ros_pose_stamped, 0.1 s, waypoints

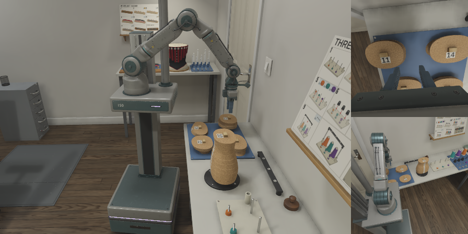R 80 540 158, 0 0 -100, 99 13 0, 44. Base. Camera 1455 407 740, -90 -12 -42, -12 99 -2
pose: {position: {x: 0.0797, y: 0.5405, z: 0.1577}, orientation: {x: -0.658, y: -0.753, z: 0.001, w: 0.000}}
gripper: {position: 0.0439}
base: {forward: 0.0000, left: 0.0000, turn_left: 0.000}

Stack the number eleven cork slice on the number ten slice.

pose: {position: {x: 0.0027, y: 0.5492, z: 0.1106}, orientation: {x: -0.659, y: -0.752, z: 0.003, w: -0.002}}
base: {forward: -0.0001, left: 0.0000, turn_left: 0.000}
